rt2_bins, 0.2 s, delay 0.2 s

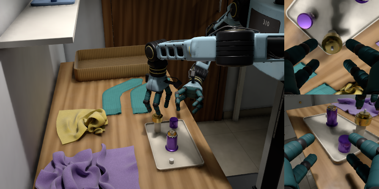R 363 -38 844, 49 85 -21, 87 -50 0, 49, tips 19 -32 131, 19 32 131, -19 32 131, -19 -32 131. L 491 21 892, 0 0 -100, 67 74 0, 40, tips 19 28 131, 19 -28 131, -19 -28 131, -19 27 131. Base. Camera 676 950 1466, -12 -87 -48, -99 15 -3

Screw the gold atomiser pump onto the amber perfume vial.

0 128 128 128 128 128 128 142 128 128 128 128 128 128 128 128 128 128 128 128 128 128 124 128 128 128 164 128 128 128 128 128 128 128 128 128 128 128 128 128 128 128
